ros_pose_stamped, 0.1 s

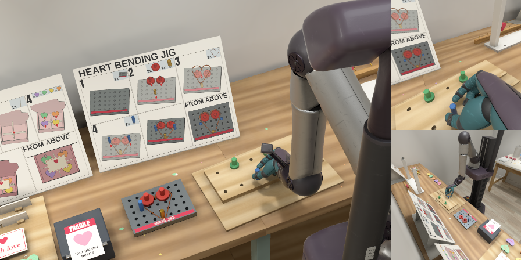R 471 182 55, 37 56 -74, 83 -56 0, 11, tips 15 28 125, 15 65 126, 7 44 74, -10 40 66, -22 40 59. Camera -531 434 1197, 72 -7 -69, -17 -98 -8
pose: {position: {x: 0.4706, y: 0.1822, z: 0.0550}, orientation: {x: -0.823, y: -0.439, z: -0.318, w: 0.171}}
gripper: {position: 0.0112}
thumb: {thumb_x: 0.0148, thumb_y: 0.0280, thumb_z: 0.1249}
index: {index_x: 0.0153, index_y: 0.0648, index_z: 0.1256}
middle: {middle_x: 0.0065, middle_y: 0.0437, middle_z: 0.0741}
ring: {ring_x: -0.0100, ring_y: 0.0402, ring_z: 0.0656}
little: {little_x: -0.0218, little_y: 0.0395, little_z: 0.0592}

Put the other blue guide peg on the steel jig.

pose: {position: {x: 0.4704, y: 0.1823, z: 0.0547}, orientation: {x: -0.823, y: -0.439, z: -0.318, w: 0.171}}
gripper: {position: 0.0052}
thumb: {thumb_x: 0.0148, thumb_y: 0.0350, thumb_z: 0.1249}
index: {index_x: 0.0153, index_y: 0.0598, index_z: 0.1256}
middle: {middle_x: 0.0065, middle_y: 0.0436, middle_z: 0.0739}
ring: {ring_x: -0.0100, ring_y: 0.0404, ring_z: 0.0650}
little: {little_x: -0.0216, little_y: 0.0395, little_z: 0.0594}
